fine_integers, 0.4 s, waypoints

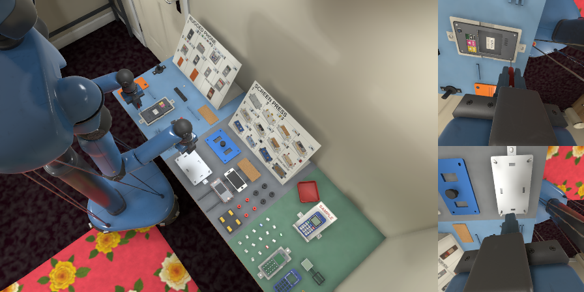R 368 -270 137, 0 0 -100, -99 -15 1, 0. L 319 106 104, 0 0 -100, -100 2 0, 13. Base. Camera 151 -775 1407, 25 31 -92, 79 -62 0
36762,-27004,13748,23811,-20393,-8,0,31909,10583,10361,-21920,22470,7,1320,0,0,0

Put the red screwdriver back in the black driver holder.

36756,-26998,13755,23812,-20395,-8,38,34494,12706,13935,-23463,20873,-41,48,4,-14,1
